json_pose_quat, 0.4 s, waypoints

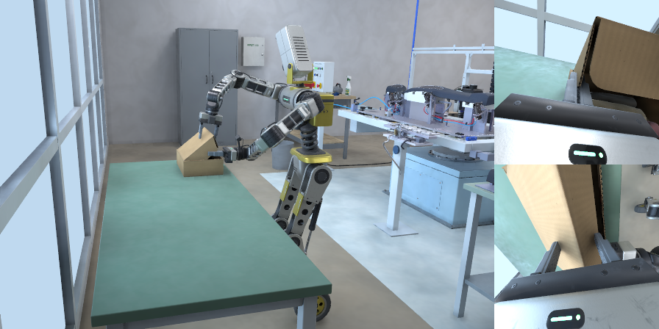R 525 7 169, 17 0 -99, -98 -5 -17, 65. L 527 118 110, 100 5 6, 5 -100 0, 2. Base. Camera 805 2171 580, -21 -95 -25, -98 22 2
{"right": {"position": [0.525, 0.007, 0.169], "rotation": [0.061, -0.720, 0.688, -0.061], "gripper": 0.065}, "left": {"position": [0.527, 0.118, 0.110], "rotation": [0.020, -0.687, -0.016, -0.726], "gripper": 0.002}, "base": [0.000, 0.000, 0.000]}

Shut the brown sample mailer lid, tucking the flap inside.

{"right": {"position": [0.527, 0.006, 0.166], "rotation": [0.054, -0.721, 0.689, -0.052], "gripper": 0.062}, "left": {"position": [0.527, 0.118, 0.111], "rotation": [0.018, -0.684, -0.016, -0.729], "gripper": 0.000}}
